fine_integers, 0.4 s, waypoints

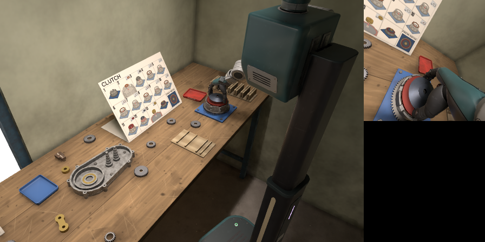R 464 -210 84, 1 0 -100, 100 0 1, 83, tips 15 -2 124, 24 96 125, 6 96 125, -10 41 61, -21 39 56. Base. Camera -355 730 861, 60 -52 -61, -64 -77 2
46405,-21031,8417,22144,22212,45,8262,1510,-165,12435,2355,9555,12525,627,9640,12520,-976,4127,6141,-2140,3942,5633,0,0,0

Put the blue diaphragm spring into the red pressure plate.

46342,-20938,7787,22136,22213,62,6801,1522,359,12505,2400,9279,12612,634,9457,12556,-980,4138,6114,-2097,3941,5678,0,8,3
